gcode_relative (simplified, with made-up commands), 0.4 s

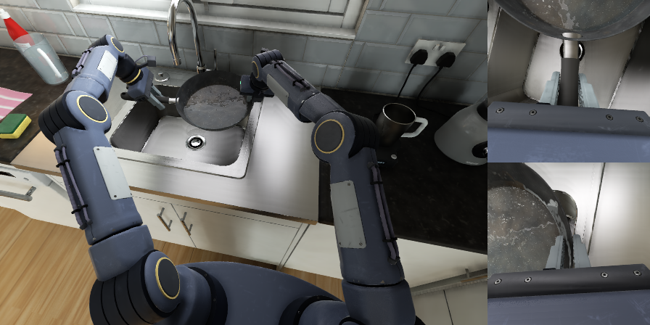R 717 122 78, 44 24 -87, 24 -96 -14, 13. L 638 438 70, 20 -36 -91, -96 -24 -11, 26. Camera 47 18 629, 57 11 -81, 20 -98 0

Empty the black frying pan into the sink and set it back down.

T1 G91 G1 X0.3 Y0.4 Z0.0 A0.0 B0.0 C0.0 S0.0
T2 G91 G1 X0.5 Y-0.4 Z-0.1 A0.0 B0.0 C0.0 S0.6
